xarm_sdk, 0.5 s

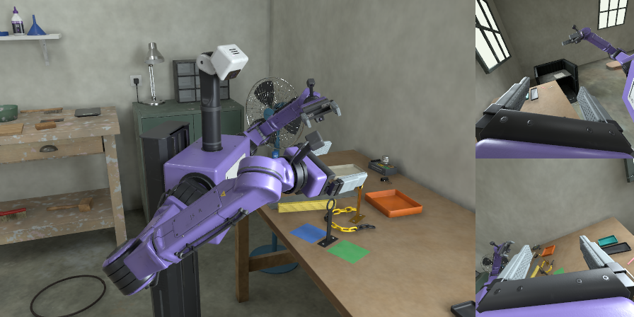R 468 -348 1249, 60 80 -7, 73 -58 -37, 94. L 369 206 1204, 37 -93 -7, -87 -32 -37, 94. Base. Camera 507 -1133 1536, -29 89 -34, 95 31 -1
right.set_servo_cartesian([467.6, -347.7, 1248.8, -100.9, -68.1, -26.9])
right.set_gripper_position(850)
left.set_servo_cartesian([369.0, 206.3, 1203.8, -100.8, -68.1, -148.5])
left.set_gripper_position(850)
base.move(0.0, 0.0, 0.0)

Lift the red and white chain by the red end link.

right.set_servo_cartesian([467.4, -347.8, 1248.9, -100.8, -68.2, -27.0])
left.set_servo_cartesian([368.9, 206.3, 1203.8, -100.7, -68.1, -148.5])
base.move(0.0, 0.0, 15.8)
